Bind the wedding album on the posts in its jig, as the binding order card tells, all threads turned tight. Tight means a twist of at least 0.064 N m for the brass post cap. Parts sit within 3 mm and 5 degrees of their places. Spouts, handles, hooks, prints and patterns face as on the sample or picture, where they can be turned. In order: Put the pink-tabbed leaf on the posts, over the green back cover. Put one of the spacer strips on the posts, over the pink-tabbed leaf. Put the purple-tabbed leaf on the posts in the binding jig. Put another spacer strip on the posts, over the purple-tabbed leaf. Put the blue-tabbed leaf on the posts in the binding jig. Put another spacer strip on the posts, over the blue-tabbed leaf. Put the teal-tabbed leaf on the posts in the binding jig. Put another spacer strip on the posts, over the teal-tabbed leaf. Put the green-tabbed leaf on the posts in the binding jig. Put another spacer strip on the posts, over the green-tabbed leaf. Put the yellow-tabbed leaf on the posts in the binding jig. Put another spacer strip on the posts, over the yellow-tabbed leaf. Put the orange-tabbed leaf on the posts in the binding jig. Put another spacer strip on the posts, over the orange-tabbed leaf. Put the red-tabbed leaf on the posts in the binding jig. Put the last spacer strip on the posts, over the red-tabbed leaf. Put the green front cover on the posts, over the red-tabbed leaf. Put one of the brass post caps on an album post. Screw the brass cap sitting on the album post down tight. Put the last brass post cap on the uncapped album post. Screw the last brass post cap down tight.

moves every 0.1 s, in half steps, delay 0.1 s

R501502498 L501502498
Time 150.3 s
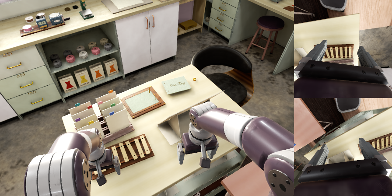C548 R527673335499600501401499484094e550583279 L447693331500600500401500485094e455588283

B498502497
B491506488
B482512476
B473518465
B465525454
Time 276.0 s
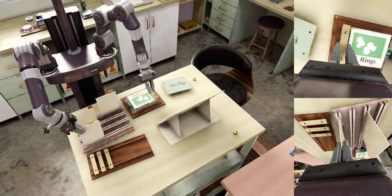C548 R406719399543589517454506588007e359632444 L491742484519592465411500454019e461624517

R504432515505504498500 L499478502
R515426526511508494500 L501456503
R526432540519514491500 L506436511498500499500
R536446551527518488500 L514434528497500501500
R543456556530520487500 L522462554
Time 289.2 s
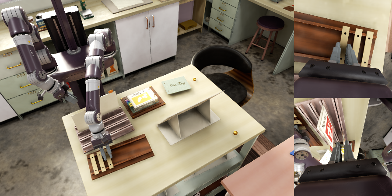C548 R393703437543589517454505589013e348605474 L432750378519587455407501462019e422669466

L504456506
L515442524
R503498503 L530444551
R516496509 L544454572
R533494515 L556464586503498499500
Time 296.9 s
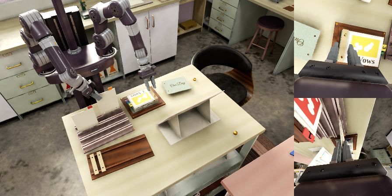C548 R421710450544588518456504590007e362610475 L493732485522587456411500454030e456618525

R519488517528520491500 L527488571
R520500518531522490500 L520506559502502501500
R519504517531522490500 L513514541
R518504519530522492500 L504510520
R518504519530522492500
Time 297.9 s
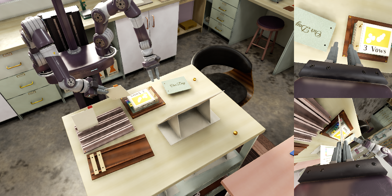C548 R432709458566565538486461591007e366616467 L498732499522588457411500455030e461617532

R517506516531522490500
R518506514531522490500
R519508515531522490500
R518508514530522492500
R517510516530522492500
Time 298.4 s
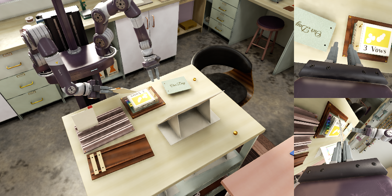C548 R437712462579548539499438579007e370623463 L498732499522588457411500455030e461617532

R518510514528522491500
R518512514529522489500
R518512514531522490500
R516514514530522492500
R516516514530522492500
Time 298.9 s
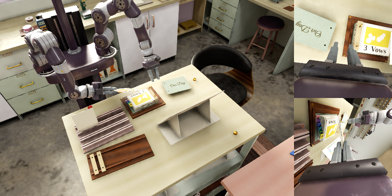C548 R443715465589531533507419558007e376632460 L498732499522588457411500455030e461617532

R516516514531522490500
R517518516531522490500
R518516514528522491500
R516518514528522491500
R514518513528520491500
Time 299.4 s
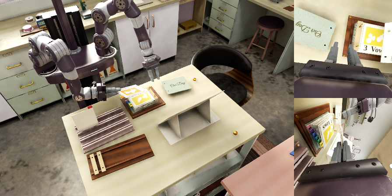C548 R449720468597515519508405530007e387645462 L498732499522588457411500455030e461617532

R514518513526520492500
R516518514526518492500
R515520515523516493500
R516524514520516494500
R518526513512510497500
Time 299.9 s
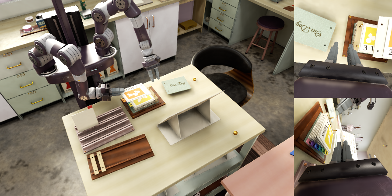C548 R453725471600505506505400508007e394654468 L498732499522588457411500455030e460617532

R518526513507506499500
R509516509503502499500
hold
hold
R497498501
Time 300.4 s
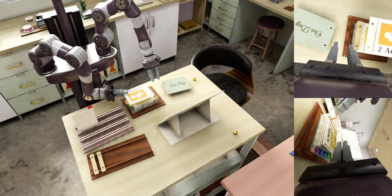C548 R457730473600503501503400501007e399661472 L498732499522588457411500455030e460617532

R503498503
R520504513499498497500
R536508523497498497500
R529510519
R509510509498500499500
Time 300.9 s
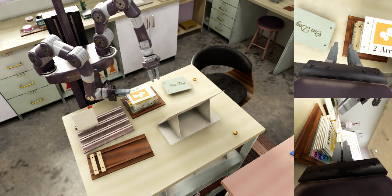C548 R461731476600501502501400502007e401662475 L498732499522588457411500455030e460617532

R497512503
R494516499
R496514498
R498512499499500502500
R497508503498500504500
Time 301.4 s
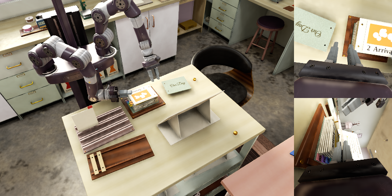C548 R463735477600501502501400503007e402667476 L498732499522588457411500455030e460617532

R496504505498500505500
R498500504495500506500
R501500503494500508500
hold
R498498499
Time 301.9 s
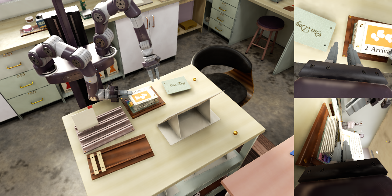C548 R463737477600506501506400506007e402665477 L498732499522588457411500455030e460617532

hold
hold
hold
R497496501500500500510 L486496483500500500497
R495496502500500500506 L471496461500500500497
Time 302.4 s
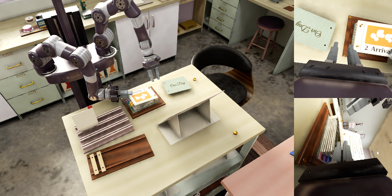C548 R463737477600507501507400506007e402664476 L498732499522588457411500455030e460617532

R478498501 L456494437
R457498498 L445492421499502497500
R444498499 L439490411
R441498500 L435490405
R442494498496496500500 L433490404498502499500
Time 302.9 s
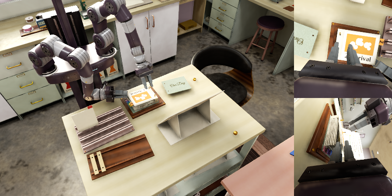C548 R454737477600508501507400506013e400664474 L486731480522587457411501455027e450617523

R444488493491492500500 L433490404
R449480486486488502500 L435490405499502497500
R454474480480484504500 L435490405
R458472477478482505500 L432492402498502499500
R459470475475480506500 L434494403498504499500
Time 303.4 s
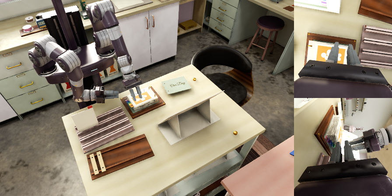C548 R441733473599511509509402519013e391660463 L469729455523587457410503456027e437622517

R457468474473478507500 L438496404
R457466474471478507500 L438500402496502500500
R458468472471478507500 L440502403496502500500
R457466470470476508500 L441504401
R456466467469474510500 L444506400498504499500
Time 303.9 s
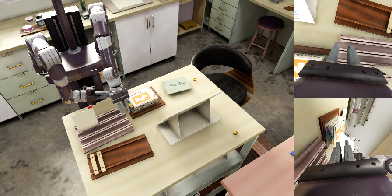C548 R430725466595522523510410543013e376646453 L453729430523587456409503458027e430631507

R457468468469476510500 L445508401496504498500
R460470467467476510500 L445510401496504500500
R460470467467476510500 L446512399
R463472466469476510500 L448514400496502500500
R463474464469476510500 L452514402496504500500
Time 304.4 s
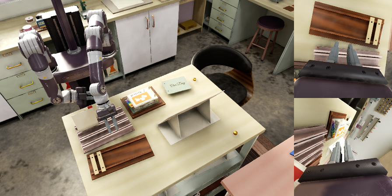C548 R419717457586538534505427568013e361630453 L439732404522586454408502460027e424641489

R465476465469476510500 L455516405
R468476464469476510500 L457518411496502500500
R468476464467476510500 L459518416496502500500
R469476462467476510500e490482509 L464520425495502502500e483586455
R471478463469478510500 L475524447
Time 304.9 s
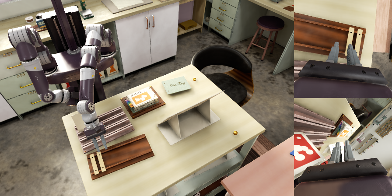C548 R409710447574556538493450586013e353619457 L425738378520586452407501462027e417663470

R473478462469478510500 L486524467496502500500
R475480463467478510500 L496514485
R475480463467476510500 L502504496
R475482463469478510500
R477482463471478511500 L503498503500500500500
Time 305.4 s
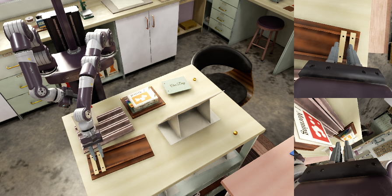C548 R403706438562570535480472594013e351614461 L423741374520585451407500463027e416670468

R478484462471478511500
R479484464472480509500
R478486466472482509500
R480488467472482509500
R481490470474482508500
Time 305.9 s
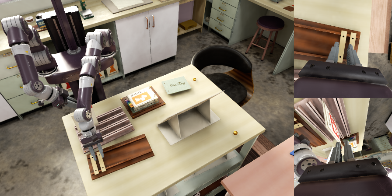C548 R397702428550583525464494593013e349611464 L423741374520585451407500463027e416670468

R482494472479484508500
R487504479484488506500
R492512488489492504500
R497510497
hold
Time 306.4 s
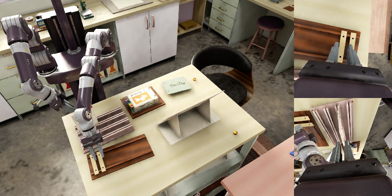C548 R393703421543589517454505588013e349611464 L423741374520585451407500463027e416670468

hold
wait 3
R503498503498500499500 L503498503
hold
L503498503
hold
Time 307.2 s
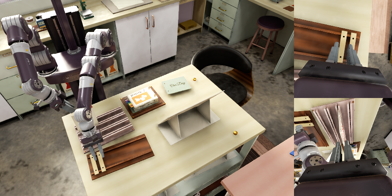C548 R393703422543589517454506588013e349611464 L423741374520585451407500463027e416670468

hold
R502518501500500500515 L500510504
R503538499 L500522504
R503552499 L501528503
R501556498 L502526501
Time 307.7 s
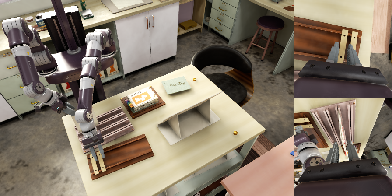C548 R394709421543589517454506588028e350612462 L424745374520585451407500463027e416671468

R500550500 L501526503
R502540501 L500522504
R501522503 L500512504
hold
hold
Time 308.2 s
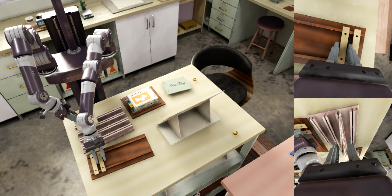C548 R394719421543589517454506588028e352618456 L424750374520585451407500463027e416676467

hold
R501498503500500500472 L501496503500500500473
hold
hold
hold
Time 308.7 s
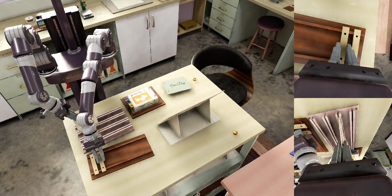C548 R394719421543589517454506588007e352618456 L424750374520585451407500463019e416676467

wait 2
L500478504
L505456509
L518446532
L537450560500498500500
R501498503499500502500 L550460584
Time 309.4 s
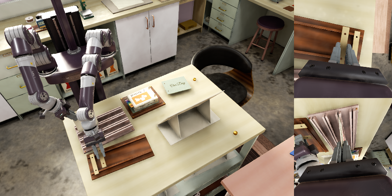C548 R394719421543589517454506588007e352618456 L426742378520585450407500463019e417668469

L556472595503496499500
L559482599
L561486599503496499500
Re501500498 L559486599e526456564
L559488599503496499500
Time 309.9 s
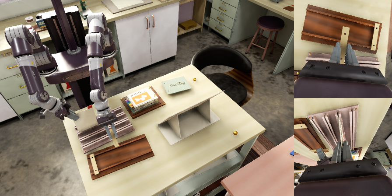C548 R394719421543589517454505588007e352618456 L441736402521585451408500461019e424648484

L558490600
L558490600503496499500
L559490599
L559490599
L558490600501496498500
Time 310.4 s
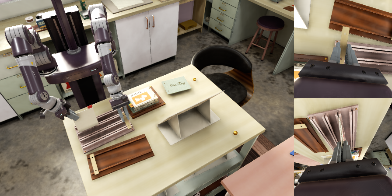C548 R394719421542589517454505588007e352618456 L456733427523585452409501459019e430638502

L557490602
L557490602502496501500
L556492601
L554492601502496501500
L556492601
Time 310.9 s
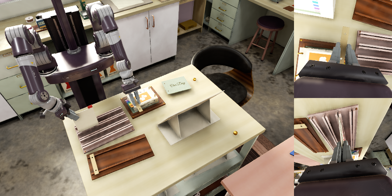C548 R394719421542589517454505588007e352618456 L471731452523585452410501457019e436628515

L553494598
L551498593500498500500
L547504587500496500500
L542510578
L528518554
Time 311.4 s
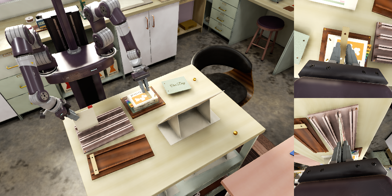C548 R394719421542589517454505588007e352618456 L485731477524584452411500455019e445622525

L517524531
L507518514
hold
hold
hold
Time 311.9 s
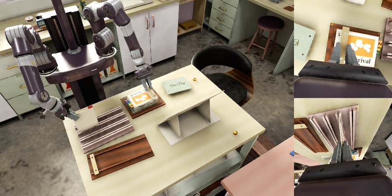C548 R394719421542589517454505588007e352618456 L487735481525585453411500454019e447624526

hold
hold
hold
L497500501
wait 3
L501498503
L505498504
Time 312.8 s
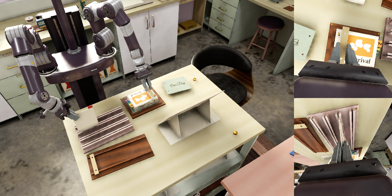C548 R394719421542589517454505588007e352618456 L487735481525585453411500454019e447624526

L508498506
L510498507
L510498507
L510500507
L510500507
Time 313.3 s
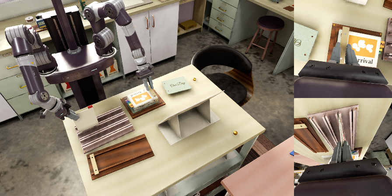C548 R394719421542589517454505588007e352618456 L490735482524585453411500454019e449624526

L508500506
L506504505
L503508503
L499508502
L497508501
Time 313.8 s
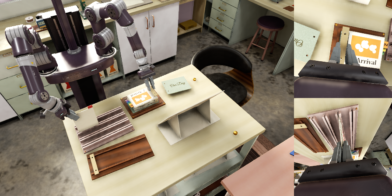C548 R394719421542589517454505588007e352618456 L491736483524585453411500454019e451625526

L497510501
L499510502
L499510502
hold
hold
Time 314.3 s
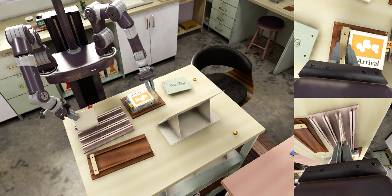C548 R394719421542589517454505588007e352618456 L491739483525585453411500454019e451628525

R499478502 L499498502500498500511
R498458504 L499496502
R504442511505504498500 L497480501500500500500
R511444520513508495500 L500460504
R522460529521514492500 L514452524
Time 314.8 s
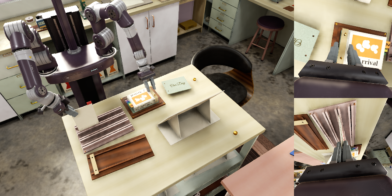C548 R395709422544588519456503590007e351613460 L491735483525585453411500454030e450625526

R530484535528518491500 L528460545
R537498536531520490500 L536476562501500503500
R537502536531522490500 L536492571
R536504538531522490500 L527506562
R534504537531522490500 L515510544
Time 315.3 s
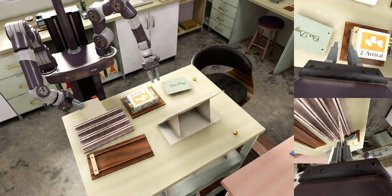C548 R403707430555578530471484594007e352615459 L499730496524585453411499454030e455619532

R533504534532520488500 L505508522
R534506533532520488500
R534506533531522490500
R534506533529522489500
R535506535531522490500
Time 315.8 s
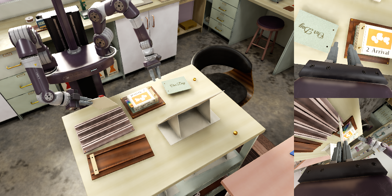C548 R414709440570560539487457589007e356620455 L500732500524585453411499454030e458620534

R535508535531520490500
R535508535531522490500
R534510533529522489500
R535510533530522492500
R535510533530522492500
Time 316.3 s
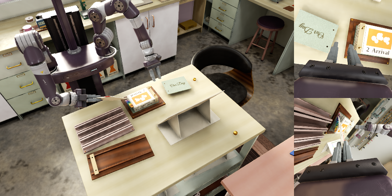C548 R423712447581544539498437577007e360625453 L500732500524585453411500454030e458620534

R535512535530522492500
R535512533531522490500
R535514533531522490500
R535516533530522492500
R535516533530522492500
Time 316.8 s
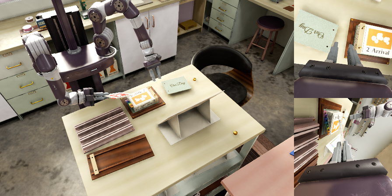C548 R433715456591527532505418556007e368633452 L500732500524585453411500454030e458620534

R535516533530522492500
R535518533530522492500
R535518533530520492500
R534520533530520492500
R534520533527520493500
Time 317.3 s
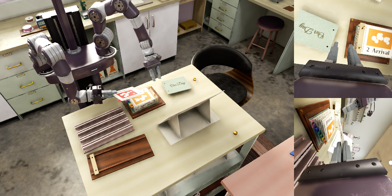C548 R444720464597513519507405530007e380643456 L501732500524585453411500454030e458620534

R532520532527520494500
R532520532527520494500
R533522530525518494500
R530524526520516494500
R527526523513510495500
